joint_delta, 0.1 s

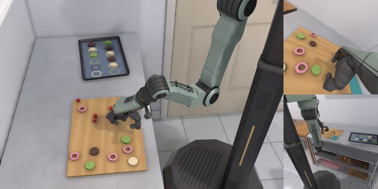R joints -66 7 122 -31 -102 39, 351 390 847, 3 0 -100, 97 22 2, 28, tips 22 24 129, 22 89 130, 8 53 90, -14 49 80. Torso joints 571. Base. Camera -112 1126 1796, 35 -66 -67, -89 -46 0

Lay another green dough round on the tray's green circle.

R466512476495505523501t500500500i500500500m501500500r500500500 B500500500
